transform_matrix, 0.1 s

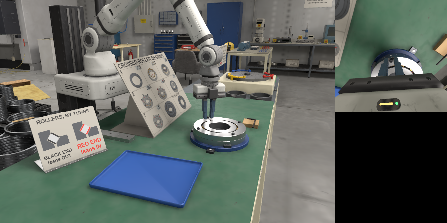R 608 24 64, 0 0 -100, 69 72 0, 16. Base. Camera 1012 -834 389, -54 78 -31, 83 56 -1
matrix: -0.720 0.694 -0.002 0.608 0.694 0.720 0.004 0.024 0.004 0.002 -1.000 0.064; gripper: 0.016
base: 0.000 0.000 0.000

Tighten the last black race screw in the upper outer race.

matrix: -0.719 0.695 -0.002 0.608 0.695 0.719 0.004 0.025 0.004 0.002 -1.000 0.063; gripper: 0.001
